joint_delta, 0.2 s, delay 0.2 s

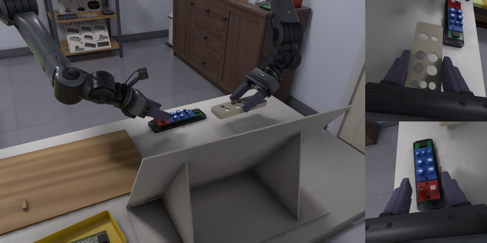R joints -33 -4 7 98 -60 -25 153, 233 -39 814, 33 75 -57, 92 -40 0, 54. L joints 63 32 -127 62 -15 53 -155, 401 157 823, -33 -75 -57, -92 40 0, 55. Torso joints 558. Base. Camera 763 -655 1316, -49 68 -55, 80 60 3

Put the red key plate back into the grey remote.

R448549566601404559596500 L485519517652511354518490 B500500500
